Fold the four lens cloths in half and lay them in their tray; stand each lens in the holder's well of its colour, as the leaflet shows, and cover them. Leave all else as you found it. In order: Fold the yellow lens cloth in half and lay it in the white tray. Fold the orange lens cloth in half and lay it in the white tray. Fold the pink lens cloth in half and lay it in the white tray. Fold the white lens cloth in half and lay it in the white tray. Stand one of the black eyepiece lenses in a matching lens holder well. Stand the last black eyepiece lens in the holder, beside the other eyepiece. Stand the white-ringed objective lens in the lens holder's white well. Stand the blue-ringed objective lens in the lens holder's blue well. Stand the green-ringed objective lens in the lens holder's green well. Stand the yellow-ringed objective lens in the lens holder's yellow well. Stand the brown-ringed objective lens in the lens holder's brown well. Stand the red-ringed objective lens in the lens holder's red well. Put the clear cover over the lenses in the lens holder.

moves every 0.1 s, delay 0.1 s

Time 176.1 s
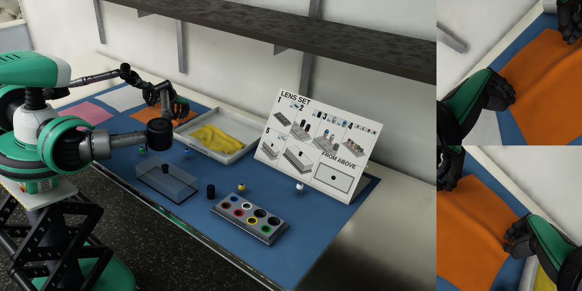C534 R450722640496600501551501586019t515530624i522564626m504563625r488562622l473565609e449679533 L415721671502600497422499437011t515466624i521440626m504440625r487440622l472439610e311689650

Rt500492500i499507499r500509500l500508500 Lm500489500r500489500l500490500
Rr500506500 Ll501492500
Lt500502500l500495500
hold
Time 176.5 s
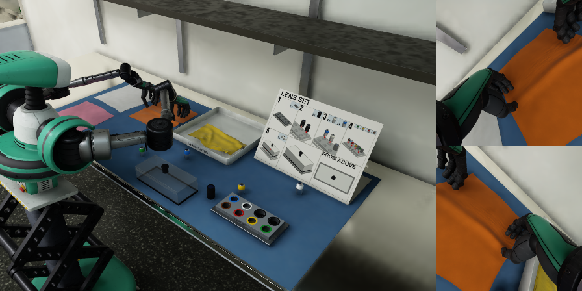C534 R450722640496600501551501586029t514525624i521569625m504569625r488569622l472571609e449679533 L415721671502600497422499437029t515475624i521431626m504431625r487431622l473429610e311689650

Rt501497500i500503500m500503500r500503500l500503500 Lt500502500i500499500m500498500r500498500l500497500
R500500500 Lt500503500i500497500m500497500r500497500l500496500
Rl500503500
Rt500499500
Rt500497500i500503500m500503500r500503500l500503500 Lt500502500i499498500m500498500r500498500l500498500
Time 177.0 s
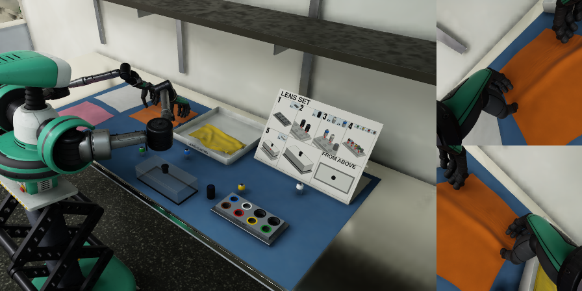C534 R450722640496600501551501586035t515522624i521572625m504572625r488572622l472574609e449679533 L415721671502600497422499437034t515478624i522428626m504428625r487428622l472426610e311689650

R500500499l500503500 L499500500t500503500i499497500m500497500r500496500l500497500
Lt500503500
hold
R499500500t500498500i500502500m500502500r500502500l500502500 L500500499t500502500i500498500m500498500r500499500l500498500
Lt500502500r500499500
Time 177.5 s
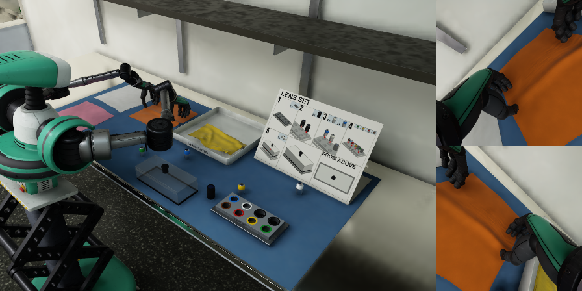C534 R450722639496600501551501586043t515518624i521576625m504576625r487577622l472578609e449679533 L415721671502600497422499437043t515482624i521424626m504424625r487424622l472421610e310689650

hold
R500500500 L500500500
R500501500 L500501500
R500503500 L500503500
R500506500 L500506500e499499500
R500507500 L500507500
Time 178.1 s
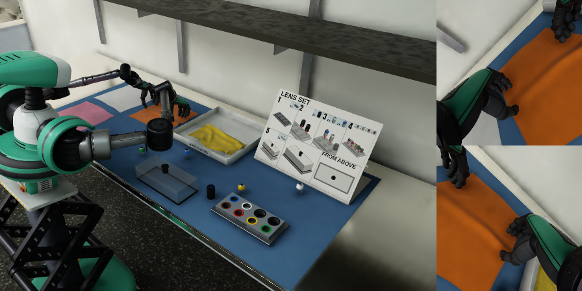C534 R450723640496600501551501586043t515518624i521576625m504576625r487577622l472579609e449680533 L415723671502600497422499437043t515482624i521424626m504424625r487424622l472421610e310689650

R500505500 L500505500
R500503499 L499504500
R500502500 L499502500
hold
